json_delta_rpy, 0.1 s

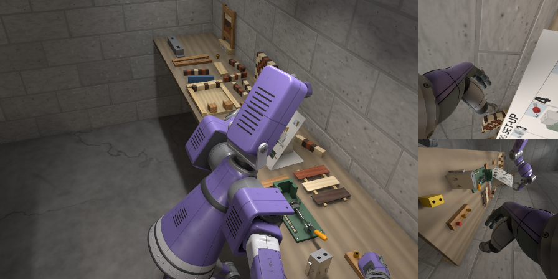R 389 -373 1025, 79 0 -61, 0 100 0, 44, tips 15 17 125, 24 76 125, 6 76 125, -10 40 66. L 588 499 1118, 8 74 -67, -100 10 -2, 50, tips 15 -14 124, 24 -79 125, 6 -79 125, -10 -40 66. Base. Camera -293 -792 1966, 26 76 -59, 95 -32 0

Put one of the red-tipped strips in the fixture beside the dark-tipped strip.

{"left": {"grip": 0.53}, "base": {"forward": 0.7, "left": -1.8, "turn_left": 0.0}}
